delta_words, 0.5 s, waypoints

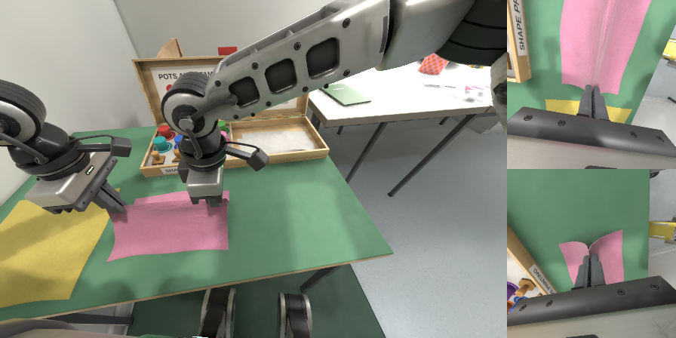R -81 306 197, -5 100 0, 9 0 -100, 3. L -280 306 182, 5 100 1, 8 0 -100, 2. Base. Head 4 47. Camera 386, 0 73 68, 100 0 0

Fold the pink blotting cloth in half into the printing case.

R right 4 up 54 away 6 tipaway 0 close 1 L right 3 up 54 away 5 tipaway 0 close 1 B500500500
